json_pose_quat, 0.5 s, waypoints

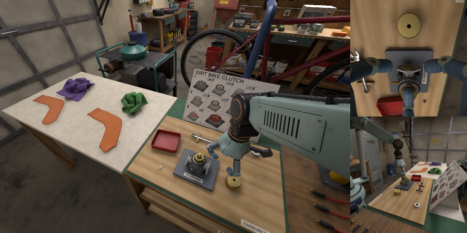R 356 281 146, 1 1 -100, -96 29 -1, 51, tips 0 -34 136, 29 16 135, -29 17 134. Base. Camera 41 261 615, 57 45 -69, 62 -78 0
{"arm": {"position": [0.356, 0.281, 0.146], "rotation": [0.006, -0.596, 0.803, -0.001], "gripper": 0.051, "thumb": [0.000, -0.034, 0.136], "index": [0.029, 0.016, 0.135], "middle": [-0.029, 0.017, 0.134]}, "base": [0.000, 0.000, 0.000]}

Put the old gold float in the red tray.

{"arm": {"position": [0.336, 0.368, 0.147], "rotation": [0.005, -0.596, 0.803, 0.001], "thumb": [0.000, -0.034, 0.135], "index": [0.029, 0.017, 0.135], "middle": [-0.029, 0.017, 0.135]}}
